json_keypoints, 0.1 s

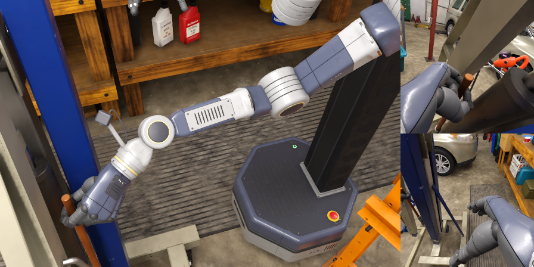R 511 -78 1152, 12 63 -76, 97 -25 -5, 96, tips 15 -12 123, 21 106 124, 4 106 125, -13 107 122, -28 104 102. L 797 301 993, 83 -12 -54, -24 -96 -16, 0, tips 18 -44 107, 19 -53 109, 6 -45 61, -10 -43 56, -22 -42 51. Camera 639 697 1658, -18 -60 -78, -96 28 0
{"right": {"points": [495.7, -153.6, 1243.5, 454.5, -63.4, 1154.5, 566.7, -92.0, 1149.1], "thumb": [14.9, -12.0, 123.1], "index": [21.1, 105.6, 124.2], "middle": [3.9, 106.3, 125.3], "ring": [-12.6, 106.7, 121.6], "little": [-28.2, 104.3, 102.2]}, "left": {"points": [697.3, 315.6, 1057.9, 794.5, 291.9, 990.9, 799.3, 311.0, 994.1], "thumb": [18.2, -44.5, 107.4], "index": [18.8, -53.0, 109.4], "middle": [6.3, -45.5, 61.3], "ring": [-10.3, -43.1, 56.0], "little": [-21.9, -41.5, 50.7]}}

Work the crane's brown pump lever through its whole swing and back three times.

{"right": {"points": [496.7, -154.4, 1243.0, 455.4, -64.1, 1154.1, 567.7, -92.7, 1148.6]}, "left": {"points": [696.6, 313.5, 1059.0, 794.5, 290.1, 992.8, 799.3, 309.2, 996.2], "thumb": [18.2, -43.5, 104.4], "index": [18.8, -54.0, 105.4], "middle": [6.3, -43.5, 68.3], "ring": [-10.3, -43.2, 59.0], "little": [-20.9, -40.6, 53.7]}}
